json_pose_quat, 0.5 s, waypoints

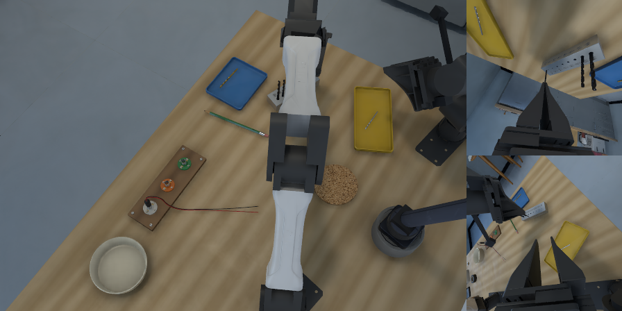R 225 -220 172, 68 20 -70, -15 -90 -41, 24. L 369 -130 101, 13 -53 -84, 90 43 -13, 1. Camera -19 452 1018, 35 -30 -89, -70 -71 -4
{"right": {"position": [0.225, -0.220, 0.172], "rotation": [0.168, -0.910, 0.148, -0.349], "gripper": 0.024}, "left": {"position": [0.369, -0.130, 0.101], "rotation": [0.202, 0.497, 0.820, -0.201], "gripper": 0.001}}

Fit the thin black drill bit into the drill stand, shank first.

{"right": {"position": [0.225, -0.221, 0.171], "rotation": [0.169, -0.911, 0.149, -0.347]}, "left": {"position": [0.404, -0.148, 0.080], "rotation": [0.257, 0.454, 0.842, -0.140], "gripper": 0.000}}
